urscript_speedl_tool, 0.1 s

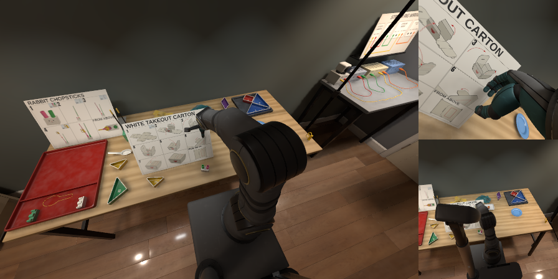R -34 537 459, -1 100 -4, -9 4 99, 31, tips 13 17 105, 18 61 105, 4 61 105. Base. Camera 748, 0 79 61, 100 0 0

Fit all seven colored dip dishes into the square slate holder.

speedl(in_tool([0.204, -0.108, 0.087, -0.02, 0.01, 0.04]), a=5)
rq_move(157)
set_thumb([0.000, 0.000, 0.000])
set_index([0.000, 0.000, 0.000])
set_middle([0.000, 0.000, 0.000])
set_base([0.000, 0.000, 0.00])
